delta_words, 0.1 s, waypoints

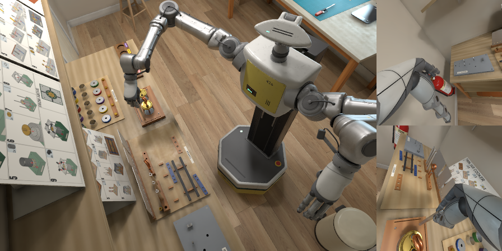R -359 1028 772, 1 100 2, -17 2 -99, 0, tips 17 40 134, 17 64 136, 7 48 74, -11 44 65. L 315 775 202, 0 100 0, 58 0 82, 104, tips 9 10 133, 25 -112 135, 6 -113 136, -11 -113 131. Base. Camera 2061, -7 85 52, 100 8 0

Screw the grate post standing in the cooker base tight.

R away 1 tipnear 1 cw 22 tipleft 1 open 1t501512496i502486495m500500497r500501497 L left 1 tipaway 0t500499501i500500500m501501499r500500500 B500500499
